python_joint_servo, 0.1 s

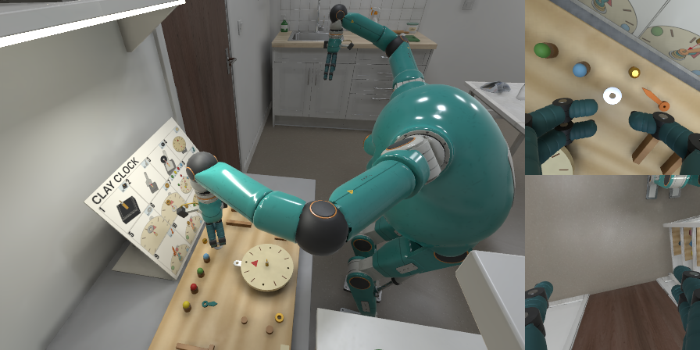R joints 7 107 47 96 -70 114 112, 386 -471 263, 0 0 -100, 0 100 0, 126, tips 0 -75 146, 12 74 147, -12 74 147. L joints 80 87 -50 89 -87 90 -30, 522 435 60, -1 0 -100, 60 -80 0, 29, tips 0 24 130, 12 -22 131, -12 -22 130. Torso joints 386. Base. Camera 208 841 645, 30 -73 -61, -93 -36 -3
right.servo_j([0.125, 1.865, 0.819, 1.681, -1.229, 1.988, 1.951])
right.gripper.move(0.126)
right.move_thumb(0.000, -0.075, 0.146)
right.move_index(0.012, 0.074, 0.147)
right.move_middle(-0.012, 0.074, 0.147)
left.servo_j([1.393, 1.527, -0.880, 1.559, -1.516, 1.572, -0.526])
left.gripper.move(0.029)
left.move_thumb(0.000, 0.024, 0.130)
left.move_index(0.012, -0.022, 0.131)
left.move_middle(-0.012, -0.022, 0.130)
torso.move(0.386)
base.move(0.000, 0.000, 0.000)

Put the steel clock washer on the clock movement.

left.servo_j([1.371, 1.516, -0.887, 1.552, -1.528, 1.545, -0.532])
left.move_thumb(0.000, 0.023, 0.130)
left.move_middle(-0.012, -0.023, 0.130)
